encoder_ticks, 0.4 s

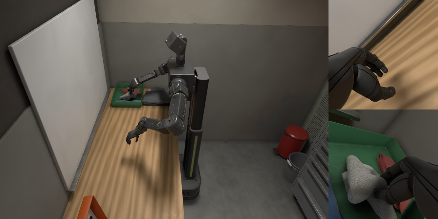R joints 17 56 -39 91 13 -72 93, 481 -453 83, 4 -6 -100, 55 -83 7, 5, tips 13 29 105, 19 47 105, 8 46 107, -10 40 102, -23 41 92. L joints 46 85 -86 132 17 -48 78, 377 308 163, -1 0 -100, -100 -1 1, 30, tips 13 -18 104, 17 -61 105, 3 -61 105, -11 -61 102, -23 -62 92. Torso joints 860. Base. Camera 208 1424 1254, -3 -81 -59, -100 2 2
2236,2682,1604,3087,2193,1233,3101,5,13,29,105,19,47,105,8,46,107,-10,40,102,-23,41,92,2568,3016,1069,3549,2245,1497,2939,30,13,-18,104,17,-61,105,3,-61,105,-11,-61,102,-23,-62,92,860,0,0,2048

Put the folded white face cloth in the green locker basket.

2265,2749,1632,3123,2301,1258,2984,0,19,70,79,16,26,94,4,32,99,-9,35,99,-23,40,92,2568,3016,1069,3549,2245,1497,2939,31,13,-18,104,17,-61,105,3,-61,105,-11,-61,102,-23,-62,92,860,0,0,2048
